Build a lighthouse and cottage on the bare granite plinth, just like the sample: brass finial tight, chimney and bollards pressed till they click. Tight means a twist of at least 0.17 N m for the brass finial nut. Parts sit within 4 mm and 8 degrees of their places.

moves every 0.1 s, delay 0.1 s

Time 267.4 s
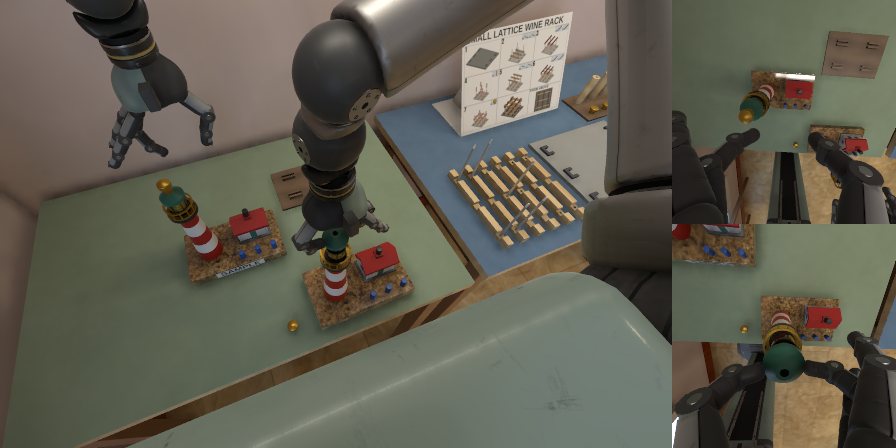C557 R500616315503600503588496548038t500471630i523577645m500527631r477584643e560511334 L437592350500600500594500535055t500537645i523398629m500464647r477397629e412499279 E479557

R500505499
R500505498
R500505498
R500505498
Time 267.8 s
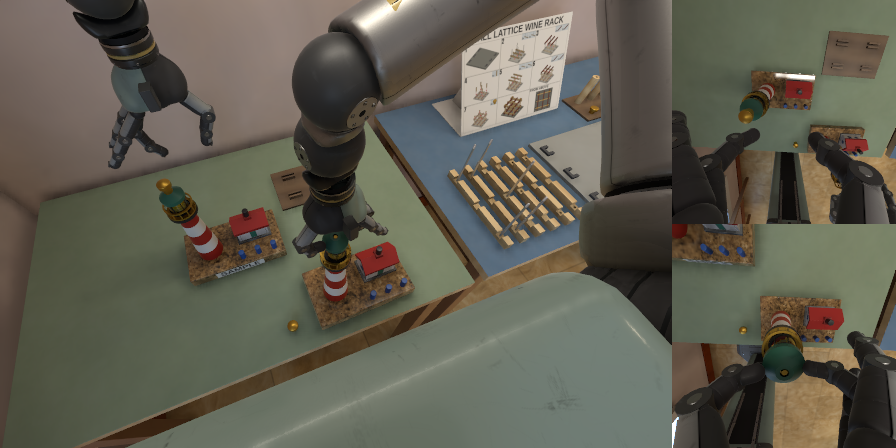C557 R500618315503600503588496548038t500471630i523577645m500527631r477584643e559512335 L437592350500600500594500535055t500537645i523398629m500464647r477397629e412499279 E479557

R500505499
R500504499
R500503499e497499500
Re497498499
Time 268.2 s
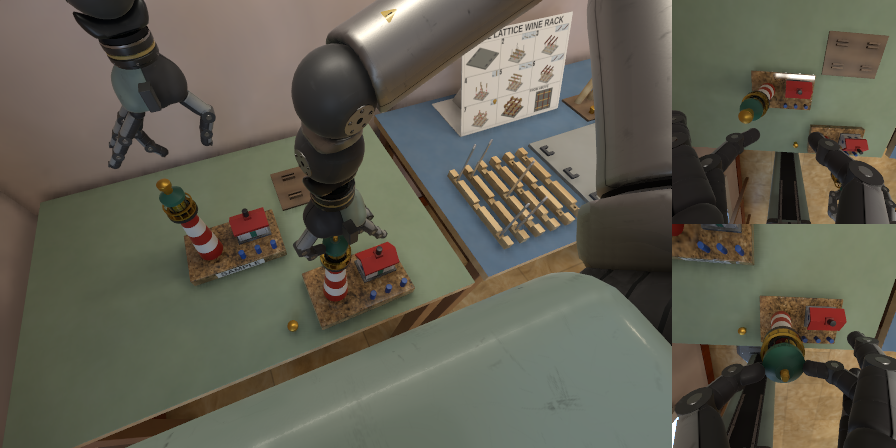C557 R500620315503600503588496548038t500471630i523577645m500527631r477584643e559514336 L437592350500600500594500535055t500537645i523398629m500464647r477397629e412499279 E479557

R500499498e501503501
hold
hold
hold
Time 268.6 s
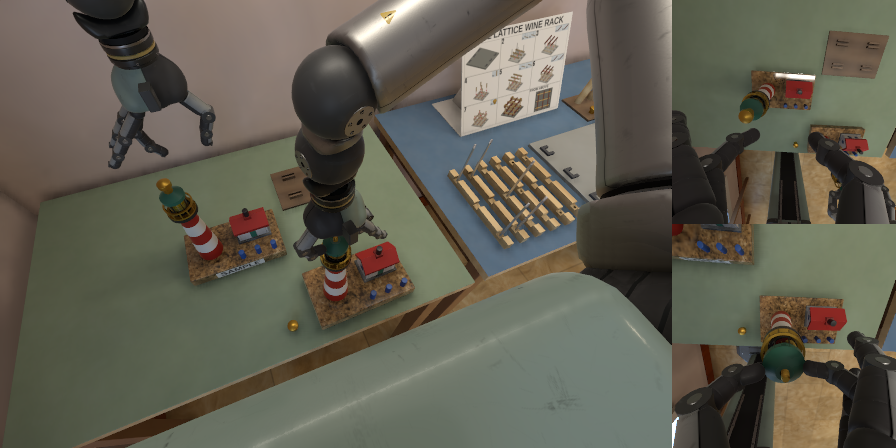C557 R500620315503600503588496548038t500471629i523577645m500527631r477584643e559513336 L437592350500600500594500535055t500537645i523398629m500464647r477397629e412499279 E479557

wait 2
Rt500504499i500501500m500494499r500507495
Rt500499505i500506498m500501506r500508495
Rt500482515i500514493m500519516r500513491
R500500499t500464517i500518489m500534517r500512491
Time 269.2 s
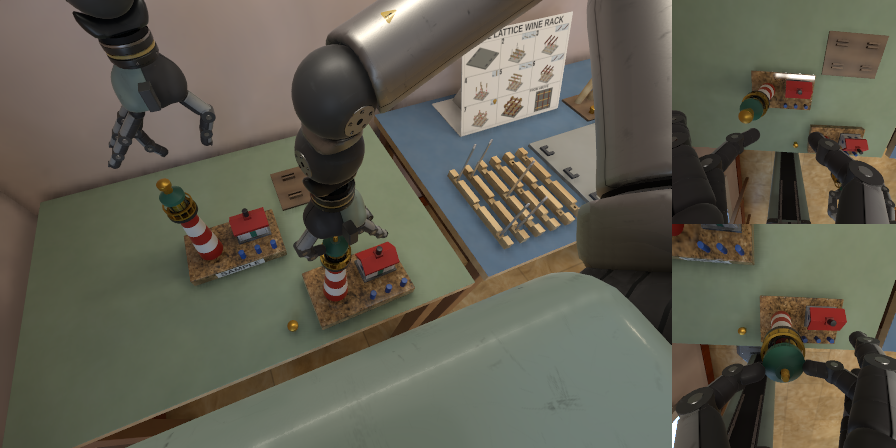C557 R500620315503600503588496548044t500469634i523583643m500530637r477589640e559513336 L437592350500600500594500535055t500537645i523398629m500464647r477397629e412499279 E479557

Rt500457511i500516490m500542511r500514489
Rt500467503i500513490m500527503r500511491
Ri500508493m500513499
Rt500492498m500506498r500504496
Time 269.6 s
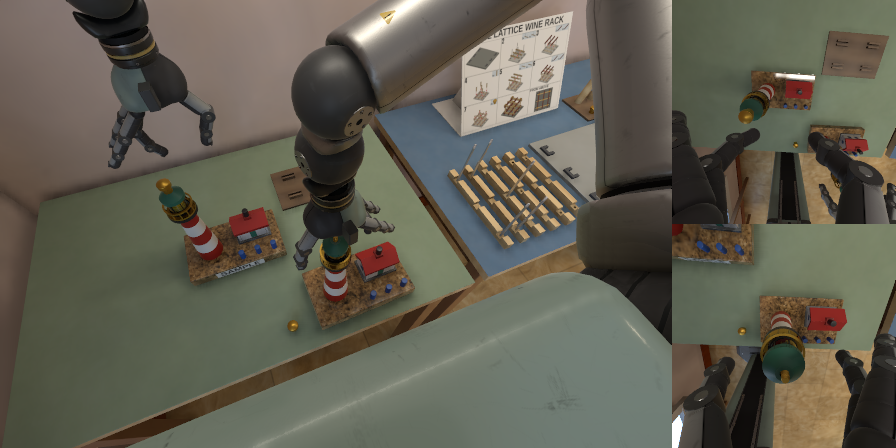C557 R500620315503600503588496548125t500427646i523600631m500570648r477601630e559514336 L437592350500600500594500535055t500537645i523398629m500464647r477397629e412499279 E479557

hold
R500497499t500501499m500500499
R500491499t500505500m500495500
R500485499500499500500t500509500m500491500
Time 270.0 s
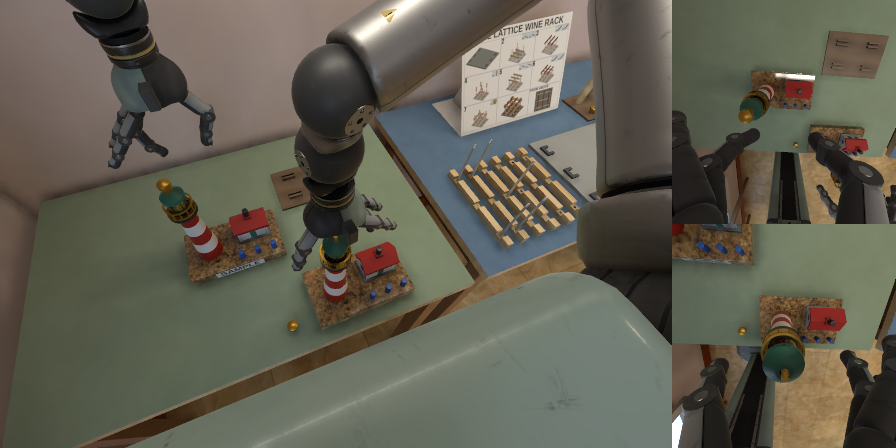C557 R500619315503600503588496548126t500427645i523602629m500571647r477602629e559513335 L437592350500600500594500535055t500537645i523398629m500464647r477397629e412499279 E479557

R498479500500498500500t500511500m500489500
R493479501500494500500t500510500m500489500
R482488506500486500500t500508500m500489500
R471502509500477499500t500506500m500489500
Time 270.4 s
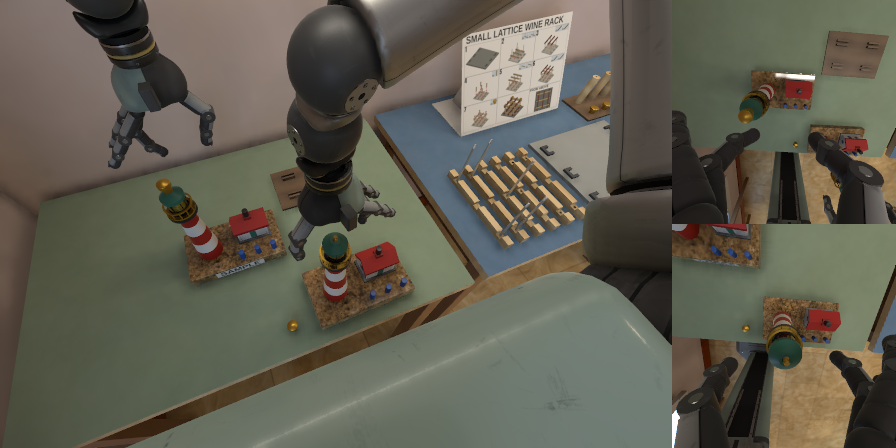C557 R496612317502600503582496558102t500438646i523602629m500558647r477602629e559509334 L437592350500600500594500535055t500537645i523398629m500464647r477397629e412499279 E479557

R461518508499470499500t500506500m500489500
R458531501499466500500t500506499m500489500e453515505
R464541486500468500500t500507499m500489500
R473547473500471501500t500508499m500488500
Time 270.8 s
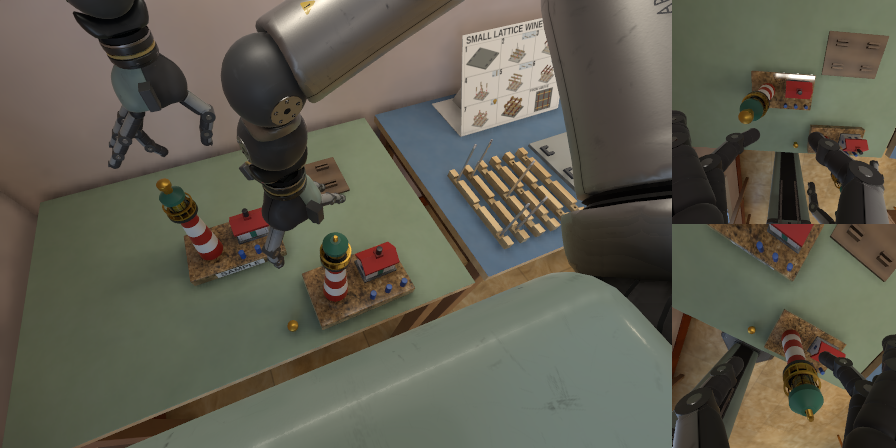C557 R480624317502600503547497588082t500445645i523602629m500545647r477602629e540514335 L437592350500600500594500535055t500537645i523398629m500464647r477397629e412499279 E479557

R483552468500472501500t500509500m500488500
R492556468500473501500t500509500m500488500
R498559470500473501500t500509500m500495500
R501558472500474501500t500509500m500495500
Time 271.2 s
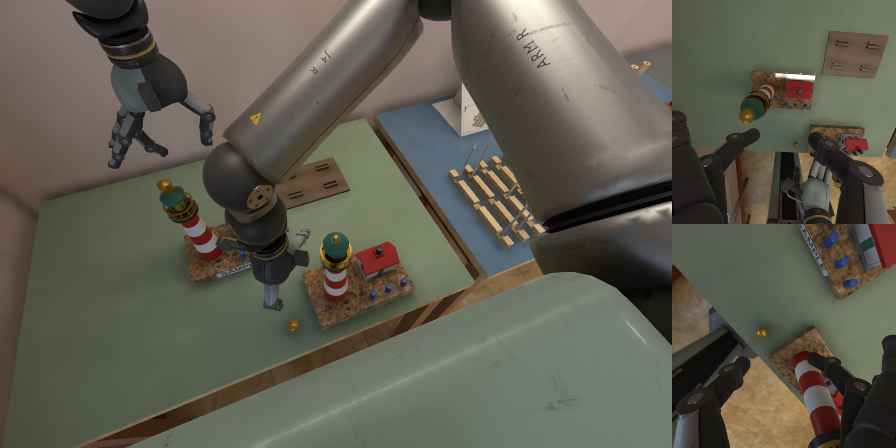C557 R475648305501600503507497600061t500454645i523602629m500532647r477602629e522530336 L437592350500600500594500535055t500537645i523398629m500464647r477397629e412499279 E479557

R502552475500477500500t500509500m500497500e471536494
R502544479500481500500t500510500
R502530485500487501500t500511500
R502516491500493501500t500503499m500493498r500499501
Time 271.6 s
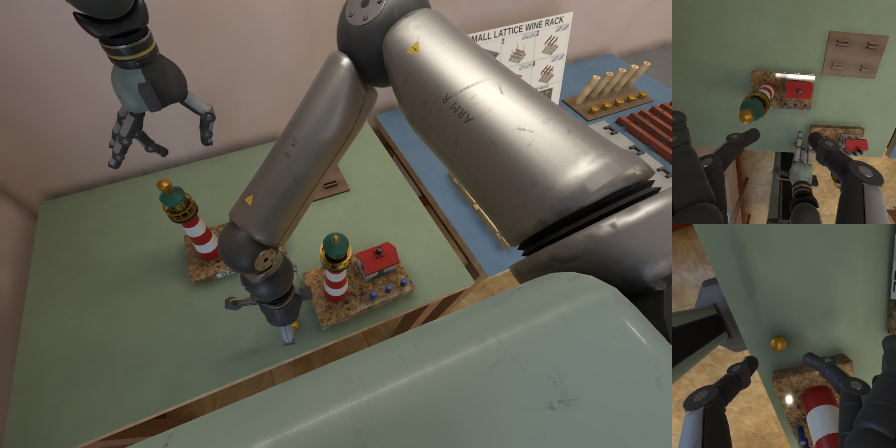C557 R476667296500600503479497598048t500464645i523602629m500530647r477602629e513544334 L437592350500600500594500535055t500537645i523398629m500464647r477397629e413499279 E479557

R502507495500496501500t500501500m500499500r500501500
R501503497t500502500
Rt500503500m500498500
Rt500511498i500499502m500486496r500497503
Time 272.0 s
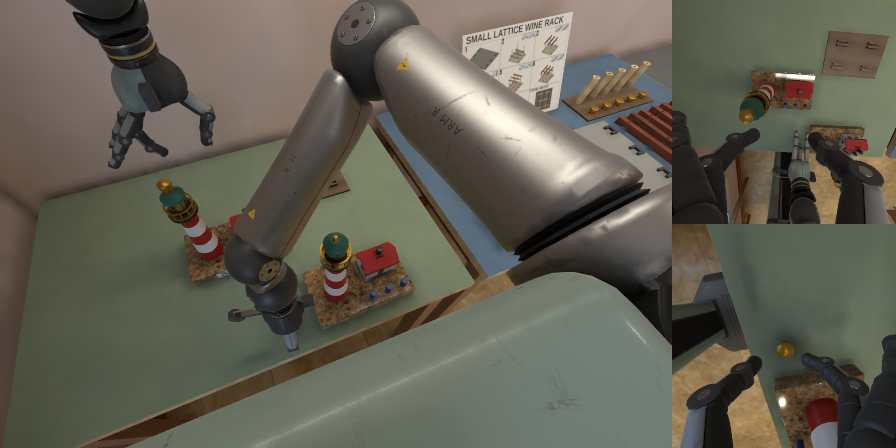C557 R476669295499600503475497597044t500466645i523602629m500528647r477602630e512546333 L437592350500600500594500535055t500537645i523398629m500464647r477397629e412499279 E479557

Rt500502500i500501500m500501500r500500499
Rt500502500
Rt500498501m500509502r500502498
Rr500504496
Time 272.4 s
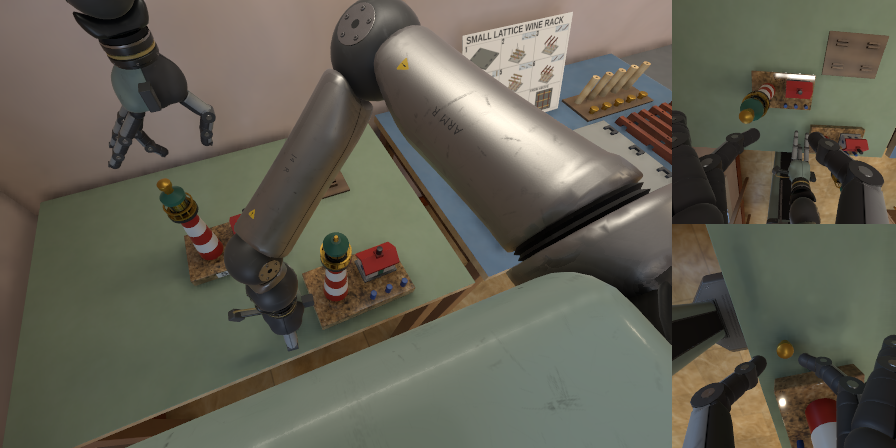C557 R476669295499600503475497597039t500470645i523603629m500527646r477599632e512546333 L437592350500600500594500535055t500537645i523398629m500464647r477397629e412499279 E479557

R501499500r500504496
hold
Rr500504496
R501500500r500504496
hold
Rt500501500m500499500r500503497
R501502499m500498500
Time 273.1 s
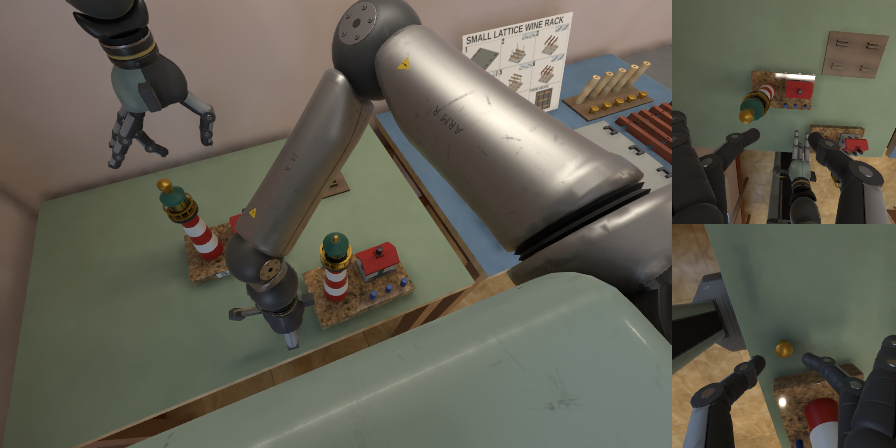C557 R476669295499600503475497597042t500469645i523603629m500529647r477599632e512545334 L437592350500600500594500535055t500537645i523398629m500464647r477397629e412499279 E479557

R501506500t500508498i500498502m500489497r500502498
R501512500t500502500i500499500m500498500r500504496
R501517500501500500500t500506498i500499501m500492498r500503497
R501516499t500499501i500501499m500504502r500502498
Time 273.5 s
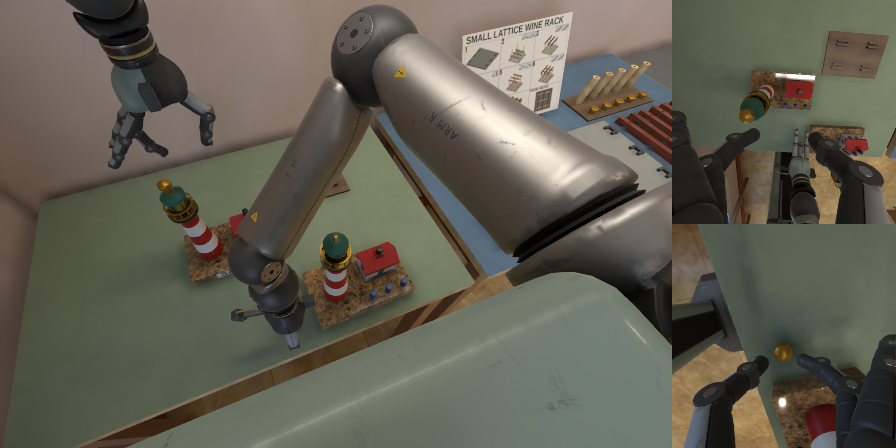C557 R476674296499600503475497597032t500473644i523601631m500523646r477598633e511550333 L437592350500600500594500535055t500537645i523398629m500464647r477397629e412499279 E479557

R501510499i500503497m500503501
R501505499500500500500t500498501i500502498r500505495
Ri500502498
hold
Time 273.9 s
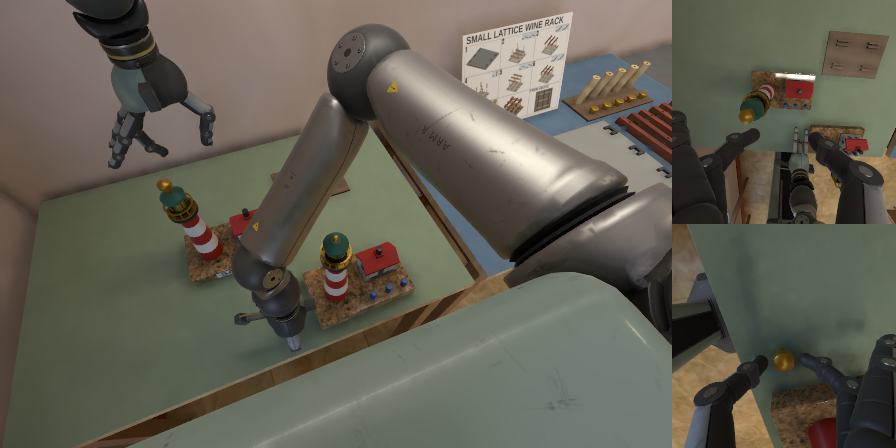C557 R476677296499600503475497597036t500472645i523601631m500526647r477598634e511552333 L437592350500600500594500535055t500537645i523398629m500464647r477397629e412499279 E479557

Ri500503497
Rt500501500i500502498m500499500
Rt500504500m500496500
R501500499500499500500t500505500m500495500
Rt500505500m500495500
R500499499500500500500t500505500m500495500
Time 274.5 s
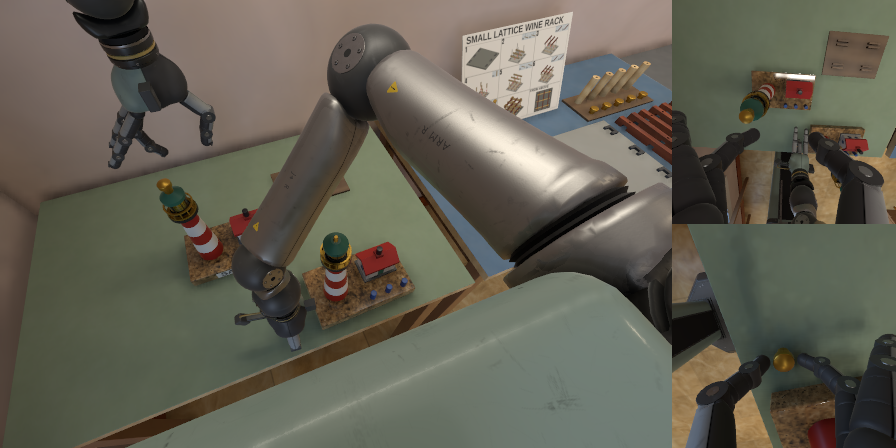C557 R476678296499600503475497597029t500476645i523600632m500522647r477598633e511552333 L437592350500600500594500535055t500537645i523398629m500464647r477397629e412499279 E479557

Rt500505500m500495500
Rt500505500m500495500
Rt500505500m500495500
Rt500503499i500502498m500494498
Rt500508497i500499500m500487495r500502498
